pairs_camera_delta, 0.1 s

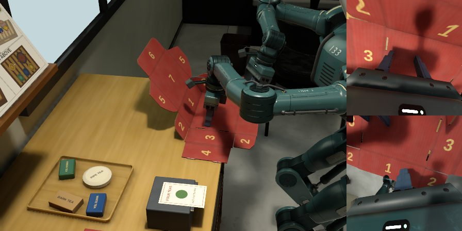R 273 -78 1491, -32 85 41, -25 -49 83, 0. L 125 8 1438, -10 80 59, 23 -56 80, 55. Base. Camera 1644, -3 -82 -57

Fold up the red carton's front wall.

R: position x=+23 y=+14 z=-13 rotation rx=+3.6 ry=+7.3 rz=-0.2 | L: position x=+0 y=+6 z=+4 rotation rx=-0.2 ry=-0.1 rz=+0.0 grip=+1 | base forward=+0 left=+0 turn_left=+0.0
